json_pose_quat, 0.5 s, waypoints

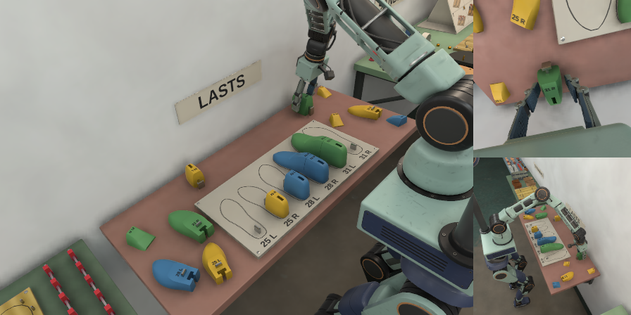R 576 -262 42, 22 1 -97, -5 100 0, 62. Base. Camera -107 616 724, 60 -48 -64, -68 -73 -10
{"arm": {"position": [0.576, -0.262, 0.042], "rotation": [0.112, -0.023, 0.993, 0.003], "gripper": 0.062}, "base": [0.000, 0.000, 0.000]}

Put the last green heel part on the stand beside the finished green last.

{"arm": {"gripper": 0.034}}
